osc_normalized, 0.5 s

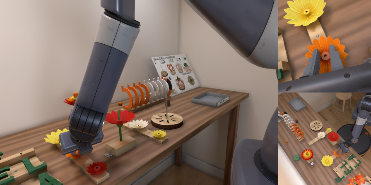R 610 -63 837, 57 -40 -72, -57 -82 1, 22. Base. Camera 225 345 1154, 36 -90 -25, -93 -36 -4

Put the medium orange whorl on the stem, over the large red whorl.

[0.000, -0.002, -0.001, 0.007, -0.008, -0.011, 0.68, 0.000, 0.000, 0.000]
